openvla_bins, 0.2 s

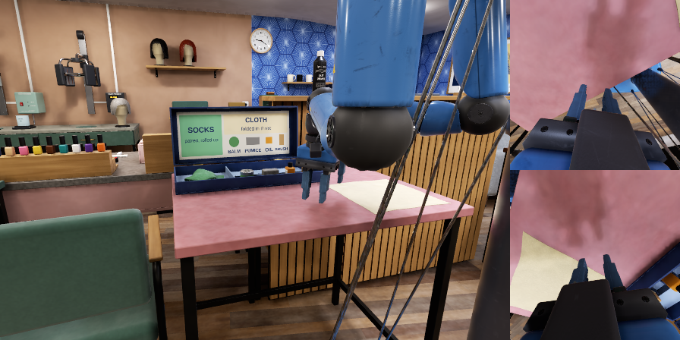R 241 23 888, -5 96 27, -88 -17 45, 32. L 148 63 721, -4 96 27, 88 17 -45, 32. Base. Camera 309, 0 -97 -25

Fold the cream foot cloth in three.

128 128 128 128 128 128 86 128 128 128 128 128 128 87 126 127 105
